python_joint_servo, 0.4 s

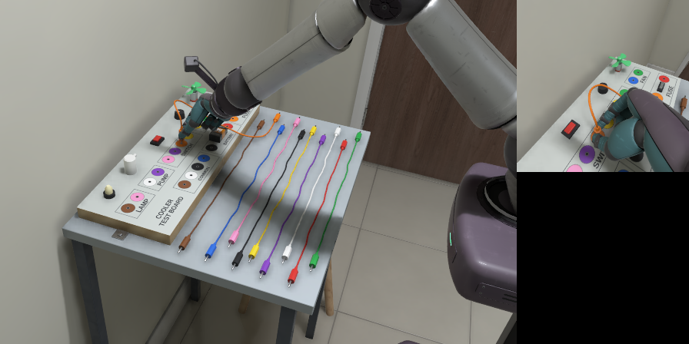R joints -8 52 -20 88 -64 9 151, 714 -102 877, 53 24 -81, 26 -96 -11, 1, tips 15 35 124, 17 56 125, 7 45 63, -10 43 56, -22 42 51. Torso joints 670. Base. Camera 288 787 1534, 22 -76 -61, -94 -32 7
arm.servo_j([-0.148, 0.906, -0.345, 1.534, -1.111, 0.161, 2.627])
arm.gripper.move(0.001)
arm.move_thumb(0.015, 0.035, 0.124)
arm.move_index(0.017, 0.056, 0.125)
arm.move_middle(0.007, 0.045, 0.063)
arm.move_ring(-0.010, 0.043, 0.056)
arm.move_little(-0.022, 0.042, 0.051)
torso.move(0.670)
base.move(0.000, 0.000, 0.000)

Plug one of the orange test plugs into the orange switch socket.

arm.servo_j([-0.151, 0.908, -0.345, 1.532, -1.110, 0.162, 2.629])
arm.gripper.move(0.000)
arm.move_thumb(0.016, 0.043, 0.121)
arm.move_index(0.018, 0.049, 0.123)
arm.move_ring(-0.011, 0.043, 0.056)
arm.move_little(-0.021, 0.041, 0.052)
